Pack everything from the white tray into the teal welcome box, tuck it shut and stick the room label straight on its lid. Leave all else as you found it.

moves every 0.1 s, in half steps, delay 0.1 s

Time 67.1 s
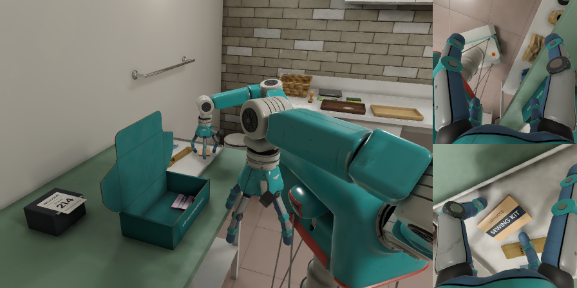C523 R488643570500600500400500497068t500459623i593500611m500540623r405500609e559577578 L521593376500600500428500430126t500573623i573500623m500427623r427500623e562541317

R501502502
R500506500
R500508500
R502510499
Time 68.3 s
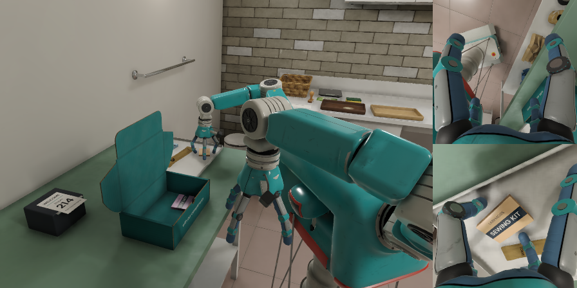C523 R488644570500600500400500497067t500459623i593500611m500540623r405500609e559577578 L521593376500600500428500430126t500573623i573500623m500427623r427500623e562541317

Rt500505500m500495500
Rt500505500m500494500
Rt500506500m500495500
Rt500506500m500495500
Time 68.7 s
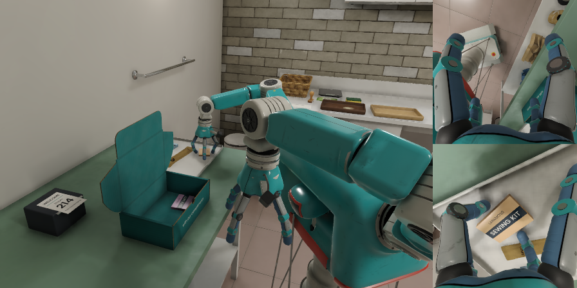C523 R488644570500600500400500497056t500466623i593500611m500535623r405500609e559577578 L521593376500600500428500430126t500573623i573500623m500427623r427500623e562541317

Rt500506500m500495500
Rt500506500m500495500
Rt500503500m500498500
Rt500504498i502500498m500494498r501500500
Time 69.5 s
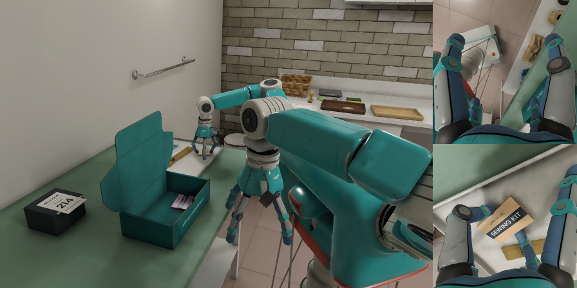C523 R488644570500600500400500497046t500472623i591500613m500532623r407500612e559577578 L521593376500600500428500430126t500573623i573500623m500427623r427500623e562541317

Ri499500500r504500503
R502486499
R502456499r502500502
R501422497500502500500i497500502r502500501
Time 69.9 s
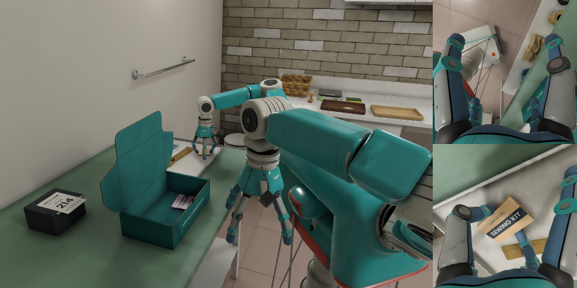C523 R488643570500600500400500497046t500472623i590500614m500531623r411500614e559577578 L521593376500600500428500430126t500573623i573500623m500427623r427500623e562541317

R499398492500506500500
R499396477500506500500r501500500e494502500
R496418448500506500500r501500501
R492448417500508500500
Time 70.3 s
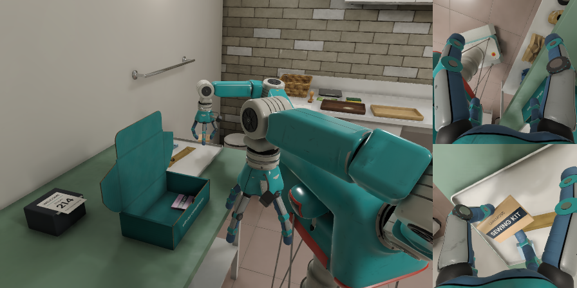C523 R488624568500600500400500500046t500472623i587500615m500531623r413500616e560577578 L521593376500600500428500430126t500573623i573500623m500427623r427500623e562541317

R492474393500510500500
R493492382500510500500
R495498381497510499500m500493498r499500499
R497498380498512501500
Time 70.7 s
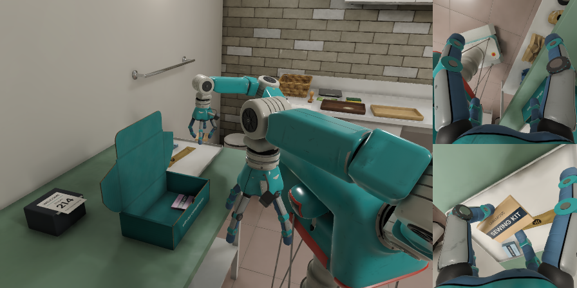C523 R486617546500600501400500507046t500472623i587500616m500531623r413500616e551573577 L521593376500600500428500430126t500573623i573500623m500427623r427500623e562541317

R499498380498512501500
R499498380498512501500r501500500
R497498380498512501500
R493498382499512498500e412462447
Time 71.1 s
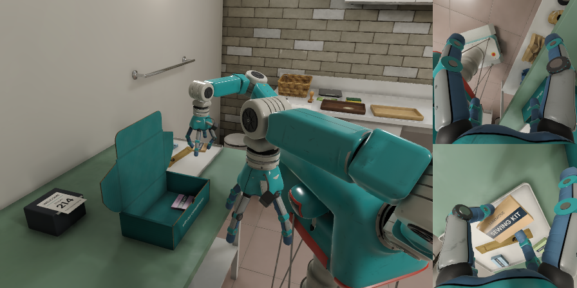C523 R486617516500600500401500517046t500472623i587500616m500531623r413500616e532565569 L521593376500600500428500430126t500573623i573500623m500427623r427500623e562541317

R483496384500510500500
R473494386498510501500
R463498388498512501500
R456498391498510501500
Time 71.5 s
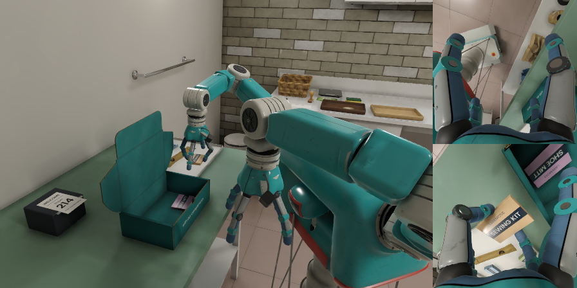C523 R482617490500600500403500525046t500472623i587500616m500531623r414500616e512558552 L521593376500600500428500430126t500573623i573500623m500427623r427500623e562541317

R451498390498508501500e427482400
R448496394498508501500e439484397
R448496394498508501500
R454498402500506500500
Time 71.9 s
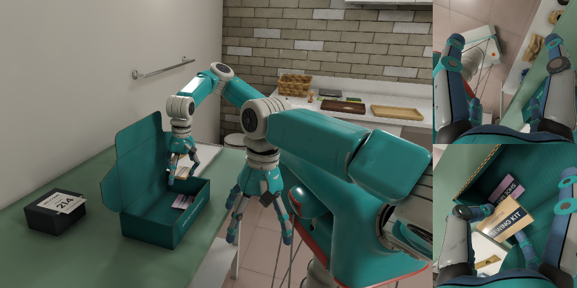C523 R472617468500600500405500531046t500472623i587500616m500531623r414500616e500555535 L521593376500600500428500430126t500573623i573500623m500427623r427500623e562541317

R463498424501504502500
R475496450
R491496478
hold
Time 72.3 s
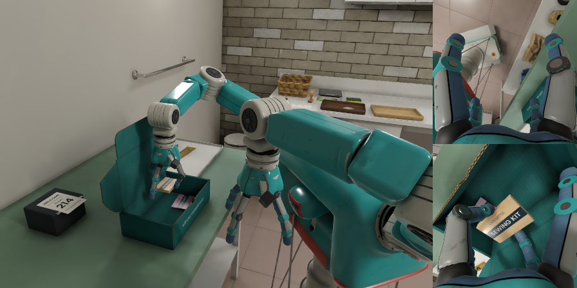C523 R464617451500600501406500534046t500472623i587500616m500531623r414500616e493556517 L521593376500600500428500430126t500573623i573500623m500427623r427500623e562541317

hold
hold
hold
hold
hold
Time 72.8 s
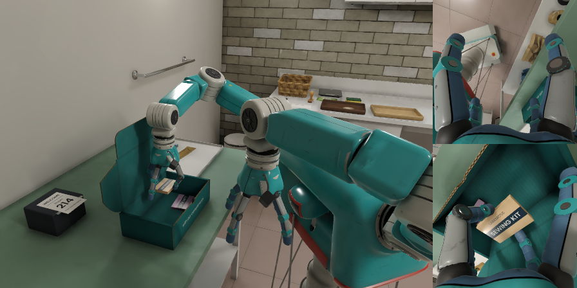C523 R464617450500600500406500534046t500472623i587500616m500531623r414500616e493556517 L521593376500600500428500430126t500573623i573500623m500427623r427500623e562541317

R503520503502500499500
R501546504504500499500
R501562502504500499500e487522488
R503566501504500499500e487522490
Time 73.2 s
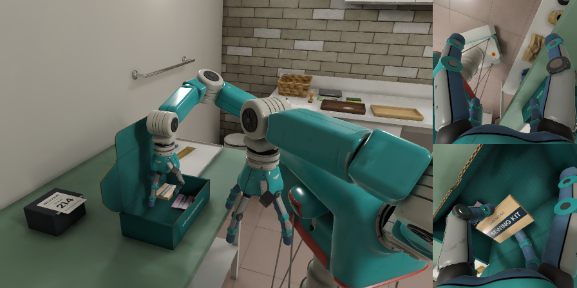C523 R464624451501600502406500534046t500472623i587500616m500531623r414500616e492558516 L521593376500600500428500430126t500573623i573500623m500427623r427500623e562541317

R503562501e488524492
R503560501
R500550500
R501540502
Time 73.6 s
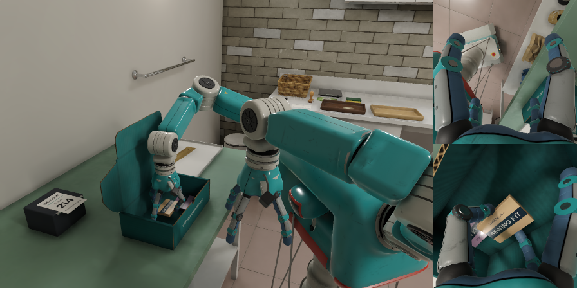C523 R464640451501600503406500534046t500472623i587500616m500531623r414500616e488565514 L521593376500600500428500430126t500573623i573500623m500427623r427500623e562541317

R503522501
hold
hold
hold
R503500501
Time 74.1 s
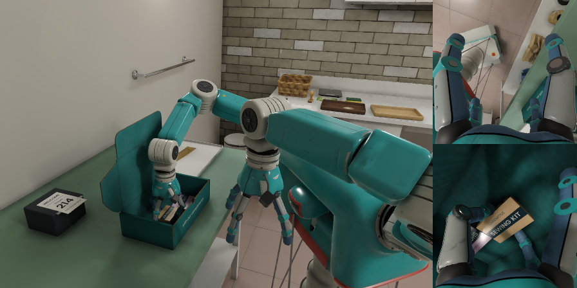C523 R464643451501600503406500534046t500472623i587500616m500531623r414500616e488566514 L521593376500600500428500430126t500573623i573500623m500427623r427500623e562541317

R500504500
R500508500
R503508501
R503508501
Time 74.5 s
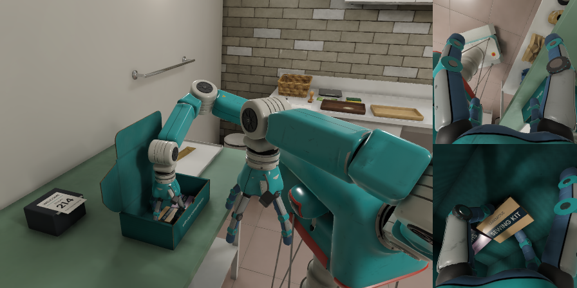C523 R464645451501600503406500534046t500472623i587500616m500531623r414500616e488567514 L521593376500600500428500430126t500573623i573500623m500427623r427500623e562541317

R503496501
hold
hold
hold
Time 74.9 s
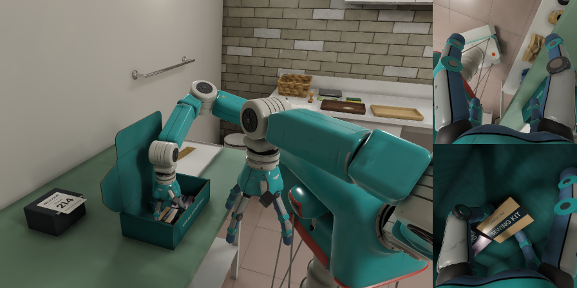C523 R464645451501600503406500534046t500472623i587500616m500531623r414500616e488567514 L521593376500600500428500430126t500573623i573500623m500427623r427500623e562541317

hold
hold
Rt500504500
Rt500502500m500497500
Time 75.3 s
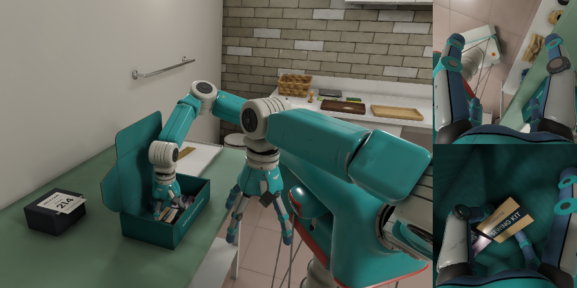C523 R464645451501600503406500534046t500471623i587500616m500531623r414500616e488567514 L521593376500600500428500430126t500573623i573500623m500427623r427500623e562541317

Rt500500499m500501500
R500490500t500498499m500502500
R500464500496500501500t500497500m500503500
R503432501494500502500t500496500m500504500
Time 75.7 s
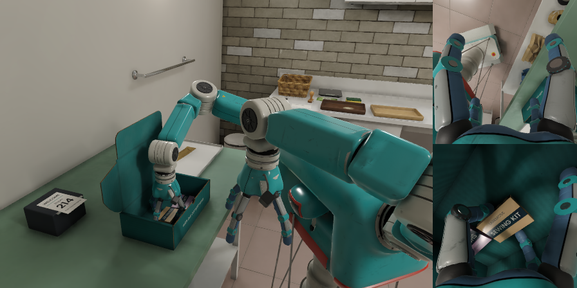C523 R464642451501600502406500534050t500470623i587500616m500533623r414500616e488566515 L521593376500600500428500430126t500573623i573500623m500427623r427500623e562541317

R503404501496500501500t500490500i503500498m500509500r496500498
R503394503498500501500t500489500i506500496r494500496
R509412516i507500495r493500495e523460519
R517438532500496500500i506500495r494500495
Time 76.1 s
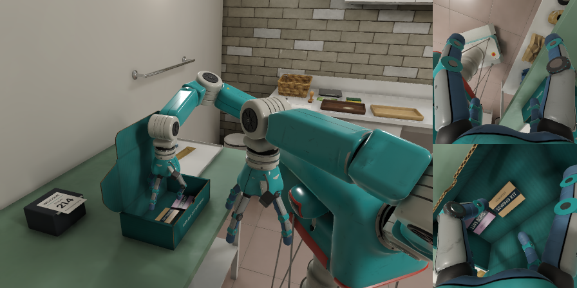C523 R464623452500600500406500534067t500460623i591500613m500540623r410500613e491560518 L521593376500600500428500430126t500573623i573500623m500427623r427500623e562541317

R532466558500490500500
R544488582500482500500i502500498r497500497
R550496598500476500500i503500497
R553498604500472500500i502500498
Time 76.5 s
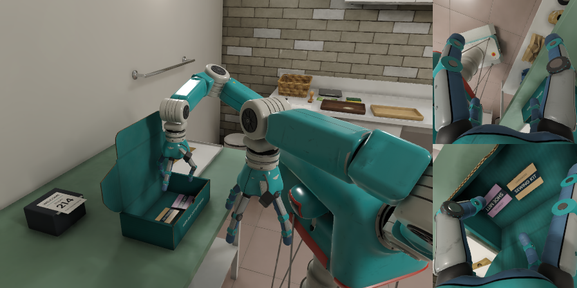C523 R472617466500600500403500524071t500458623i593500611m500542623r405500609e498556531 L521593376500600500428500430126t500573623i573500623m500427623r427500623e562541317

R553498606502468499500
R553498606502466499500e576512592
R546496609502466499500i502500498
R534496611502464499500
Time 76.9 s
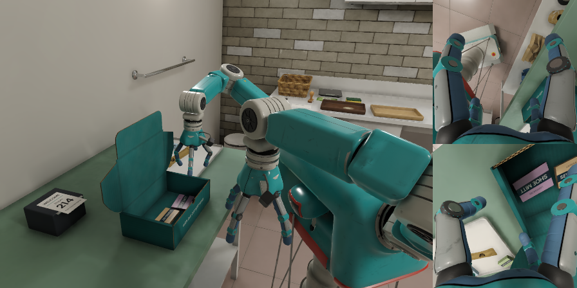C523 R483618490499600500400499499071t500458623i592500612m500542623r404500608e512559553 L521593376500600500428500430126t500573623i573500623m500427623r427500623e562541317

R518498615502462499500i502500498
R504498617502462499500i504500496
R491498616500460500500
R479498614500460500500
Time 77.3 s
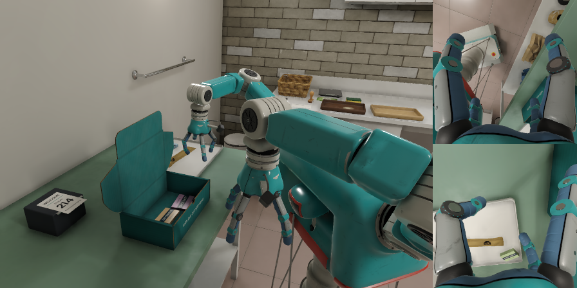C523 R485617515500600500404500471071t500458623i592500613m500542623r404500608e531565569 L521593376500600500428500430126t500573623i573500623m500427623r427500623e562541317

R466498615502460499500
R458498610502458499500
R450498606502458499500
R444498602503460501500
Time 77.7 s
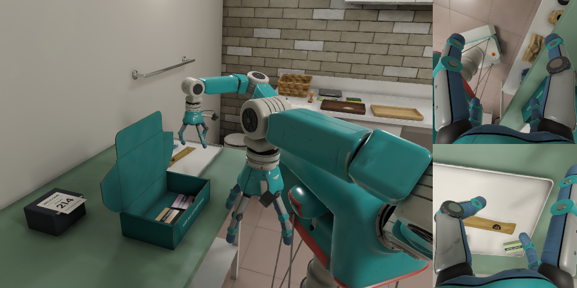C523 R476617540500600499418500443071t500458623i592500612m500542623r404500608e541569574 L521593376500600500428500430126t500573623i573500623m500427623r427500623e562541317

R441498599503462501500
R439498600502464499500
R439498600500466500500
R439498600501466502500
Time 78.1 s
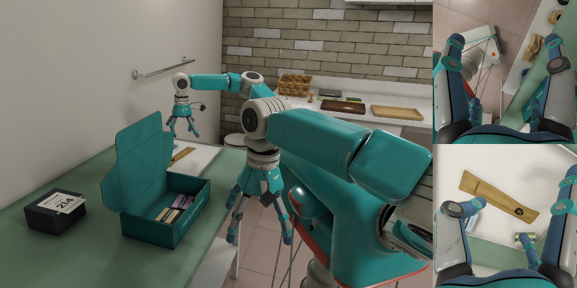C523 R463618562501600500436500423071t500458623i592500612m500542623r404500608e536569572 L521593376500600500428500430126t500573623i573500623m500427623r427500623e562541317

R443498594503470501500e438492469
R448498586503476501500e431496463
R454492573501480502500
R464498560500484500500
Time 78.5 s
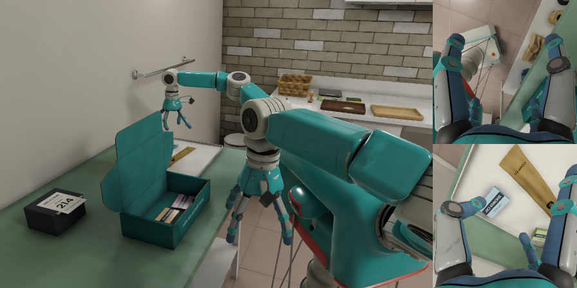C523 R450618582500600500453500412071t500458623i592500612m500542623r404500608e523568565 L521593376500600500428500430126t500573623i573500623m500427623r427500623e562541317

R476498538
R491496515503496501500
hold
R500496500501500502500
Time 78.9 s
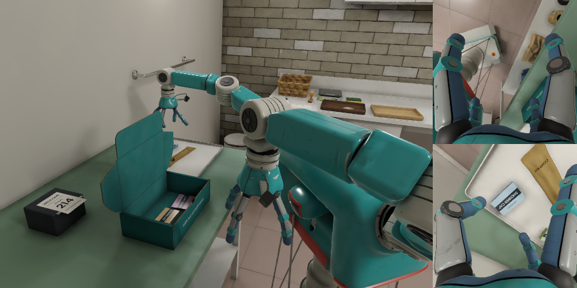C523 R446618589500600500459500409071t500458623i592500612m500542623r404500608e511571559 L521593376500600500428500430126t500573623i573500623m500427623r427500623e562541317

Rt500502500m500498500
R500514496500502500500t500503500i504500497m500495500
R499538492t500501500i504500496m500499500
R498558490500502500500t500501500i503500497
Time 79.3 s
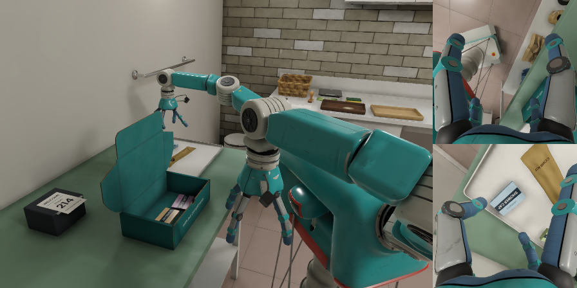C523 R446620588500600500458500409067t500460623i593500611m500539623r404500608e512571559 L521593376500600500428500430126t500573623i573500623m500427623r427500623e562541317

R497570488500504500500i502500498m500501500
R498566490
R500558496
R502548499
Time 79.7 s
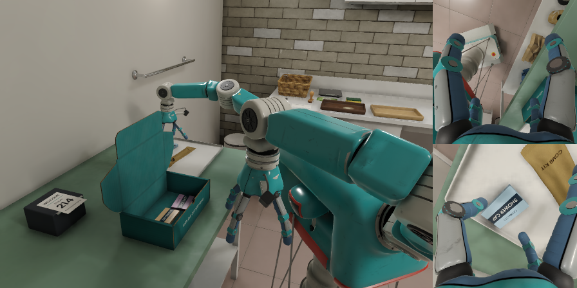C523 R445635586500600500456500410067t500460623i596500609m500540623r404500608e513576561 L521593376500600500428500430126t500573623i573500623m500427623r427500623e562541317

R500540500
R500526500
hold
hold
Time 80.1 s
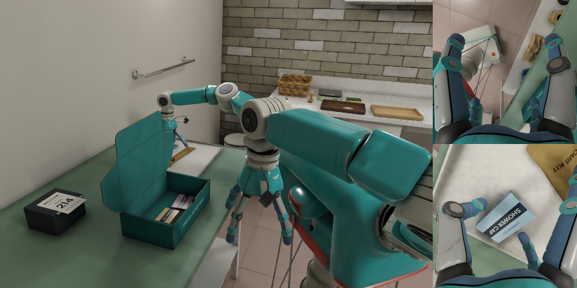C523 R445643586500600500456500410067t500460623i596500609m500540623r404500608e513579562 L521593376500600500428500430126t500573623i573500623m500427623r427500623e562541317

hold
R503500501
R500506500
R500508500
R502508499
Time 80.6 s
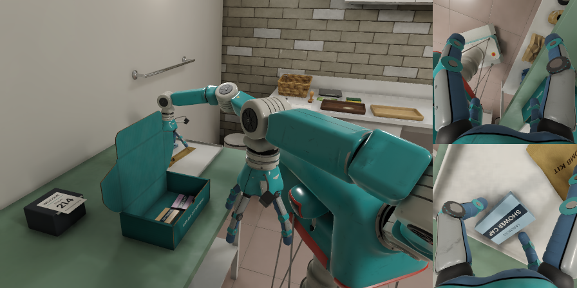C523 R445644586500600500456500410067t500460623i596500609m500540623r404500608e513579562 L521593376500600500428500430126t500573623i573500623m500427623r427500623e562541317

R503496501
hold
hold
hold
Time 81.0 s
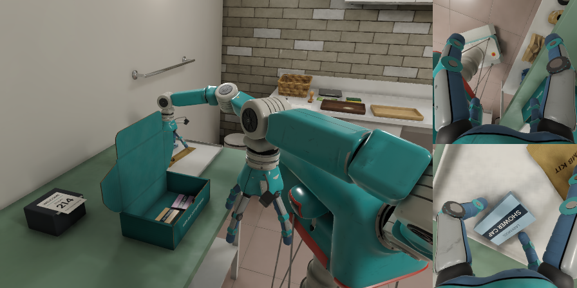C523 R445644586500600500456500410067t500460623i596500609m500540623r404500608e513579562 L521593377500600500428500430126t500573623i573500623m500427623r427500623e562541317

hold
R500498500
Rt500505500m500495500
hold
R503498501t500505500m500495500
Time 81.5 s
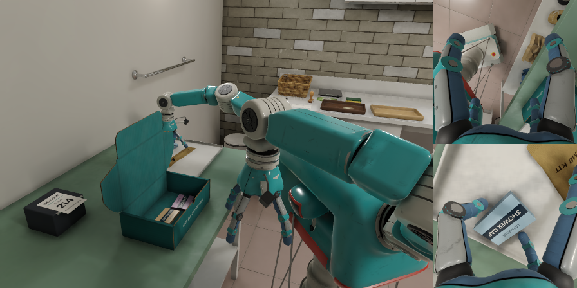C523 R445644586500600500456500410063t500462623i596500609m500539623r404500608e512580562 L521593376500600500428500430126t500573623i573500623m500427623r427500623e562541317

Rt500505500m500495500
Rt500505500m500495500
Rt500505500m500495500
Rt500505500m500495500
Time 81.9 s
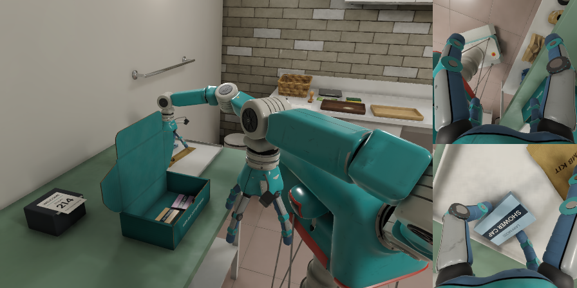C523 R445644586500600500456500410052t500468623i596500609m500533623r404500608e513579562 L521593376500600500428500430126t500573623i573500623m500427623r427500623e562541317

Rt500505500m500495500
Rt500501500m500498500
Rt500503499i498500502m500494498r500500501
Ri495500504r502500502
Rt500505499i495500504m500493498r503500503
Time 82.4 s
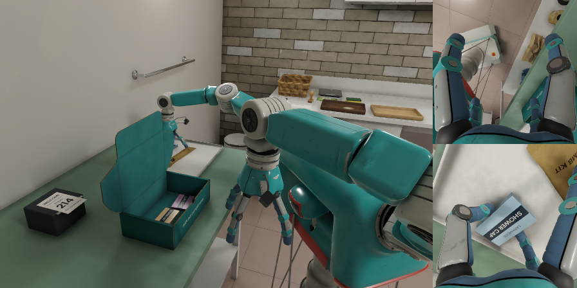C523 R445644586500600500456500410047t500471623i595500609m500531623r404500608e513579562 L521593376500600500428500430126t500573623i573500623m500427623r427500623e562541317

Ri495500504r505500504
Ri495500504r505500504
Rr505500504
Ri496500502r505500504
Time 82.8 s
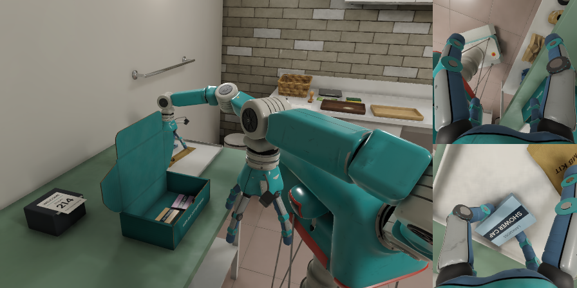C523 R445645586500600500456500410046t500471623i589500614m500531623r409500613e513579562 L521593376500600500428500430126t500573623i573500623m500427623r427500623e562541317

hold
R500482500
R502456499
R502430499499506503500
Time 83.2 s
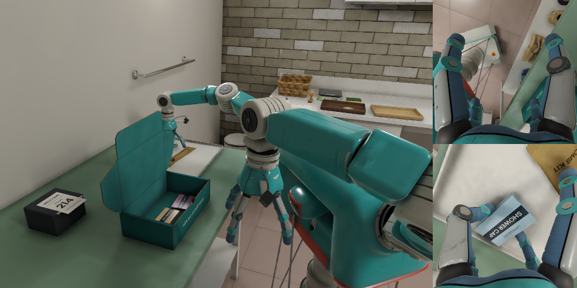C523 R445642586500600500456500410046t500471624i586500616m500531623r413500616e513579562 L521593376500600500428500430126t500573623i573500623m500427623r427500623e562541317

R504416499501512502500
R511414489500516500500
R522416469500520500500
R537436446500524500500
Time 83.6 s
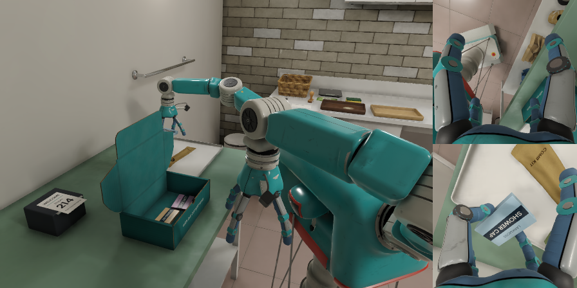C523 R447622582499600500446500416046t500471624i586500616m500531623r413500616e518571563 L521593376500600500428500430126t500573623i573500623m500427623r427500623e562541317

R552464425498526501500
R559484411498526501500
R561494406499530498500
R563496404499532498500
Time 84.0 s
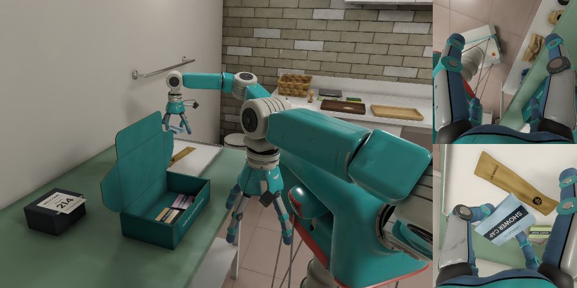C523 R458617567499600501432500426046t500471624i586500616m500531623r413500616e529569569 L521593377500600500428500430126t500573623i573500623m500427623r427500623e562541317

R564498403498534501500
R564500403498534501500
R564500401497536499500
R558498399497536499500
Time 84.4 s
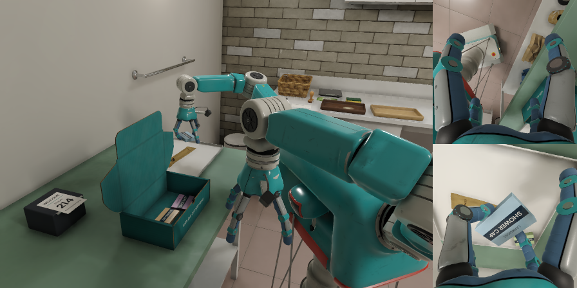C523 R472618546499600501416500446046t500471624i586500616m500531623r413500616e539569573 L521593376500600500428500430126t500573623i573500623m500427623r427500623e562541317

R551498396497536499500
R543498392497536499500
R533498390497536499500
R522498388498536501500
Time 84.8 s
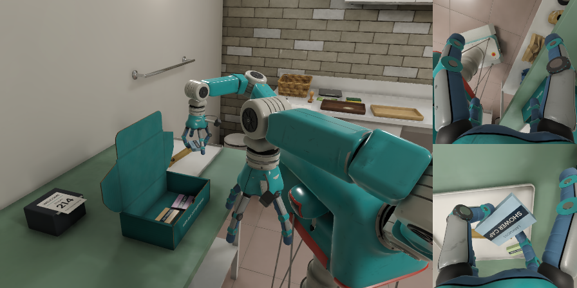C523 R483618523499600501404500471046t500471624i586500615m500531623r413500616e538568572 L521593376500600500428500430126t500573623i573500623m500427623r427500623e562541317

R513498387498536501500e429480462
R498498387497536499500
R483496388497534499500
R471498391498532501500
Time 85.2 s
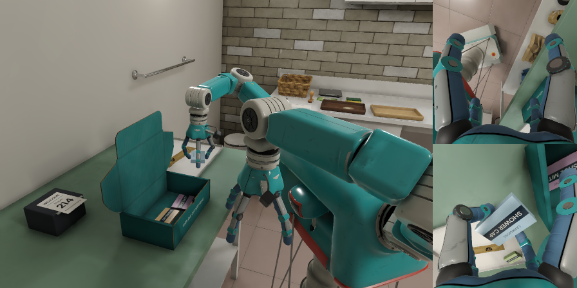C523 R484617498500600500400500497046t500471624i586500615m500531623r413500616e522564564 L521593376500600500428500430126t500573623i573500623m500427623r427500623e562541317

R460498395500532500500
R452498396498530501500
R450498397498528501500e434488406
R451496401498524501500e446486403
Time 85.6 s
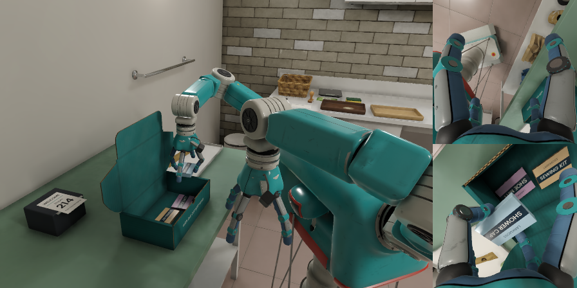C523 R475618474500600500402500520046t500471624i586500615m500531623r413500616e503561545 L521593376500600500428500430126t500573623i573500623m500427623r427500623e562541317

R453496405500520500500e453494405
R459498420500514500500
R469498439499508503500
R482496462
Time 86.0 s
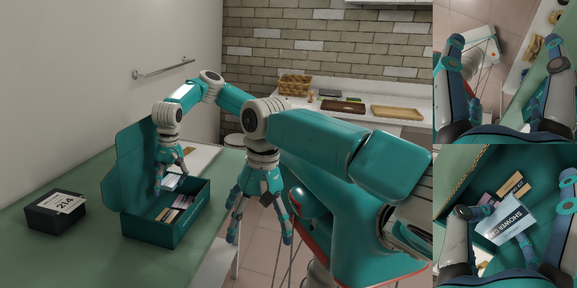C523 R466618455501600501406500534046t500471624i586500615m500531623r413500616e493560524 L521593376500600500428500430126t500573623i573500623m500427623r427500623e562541317

hold
hold
R501498502
hold
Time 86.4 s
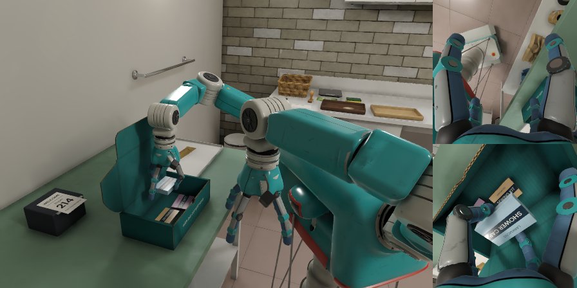C523 R464618451499600500406499534046t500471624i586500615m500531623r413500616e491560519 L521593376500600500428500430126t500573623i573500623m500427623r427500623e562541317

R503516501
R503546503
R503568503
R503574501
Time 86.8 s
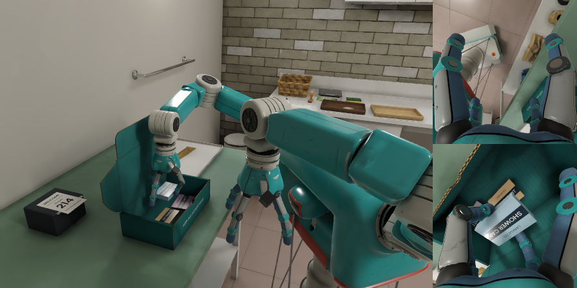C523 R464625452499600500406499534046t500471624i586500615m500531623r413500616e490563519 L521593376500600500428500430126t500573623i573500623m500427623r427500623e562541317

R502570499
R502562499500500500500e491524493
R503544501
R503518501
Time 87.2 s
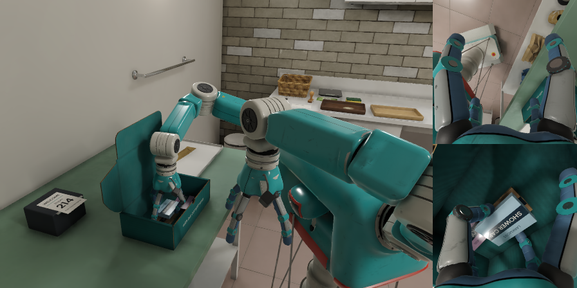C523 R464640452500600500406500534046t500471624i586500615m500531623r413500616e488569519 L521593376500600500428500430126t500573623i573500623m500427623r427500623e562542317

hold
hold
hold
R500498500
R500504500
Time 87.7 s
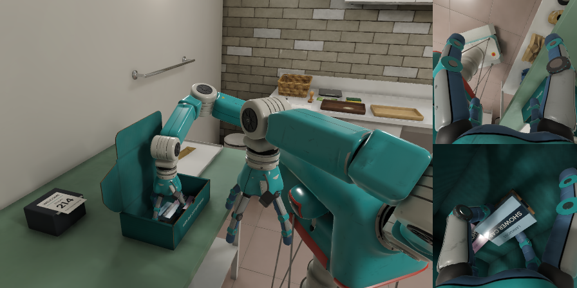C523 R464641452500600500406500534046t500471624i586500615m500531623r413500616e488570519 L521593376500600500428500430126t500573623i573500623m500427623r427500623e562542317

R502508499
R503508501
R503496501
hold
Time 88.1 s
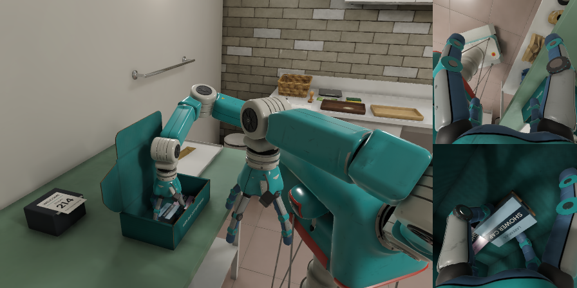C523 R464643452500600500406500534046t500471624i586500615m500531623r413500616e487571519 L521593376500600500428500430126t500573623i573500623m500427623r427500623e562542317

hold
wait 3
Rm500496499
R500494500t500501500m500498500
Rt500499500m500501500
